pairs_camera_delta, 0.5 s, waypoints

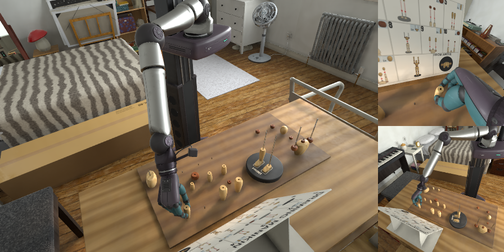R -9 275 712, 43 74 52, -22 64 -73, 7, tips 15 31 124, 15 62 125, 6 44 67, -9 40 59, -21 40 54. Base. Camera 721, -8 -76 -64

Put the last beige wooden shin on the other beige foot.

position x=+6 y=-32 z=-22 rotation rx=-0.4 ry=-3.8 rz=-3.2 grip=-7 thumb thumb_x=+0 thumb_y=+9 thumb_z=-2 index index_x=+1 index_y=-10 index_z=-3 middle middle_x=+0 middle_y=+1 middle_z=-4 ring ring_x=-1 ring_y=+2 ring_z=-3 little little_x=+0 little_y=+1 little_z=-3
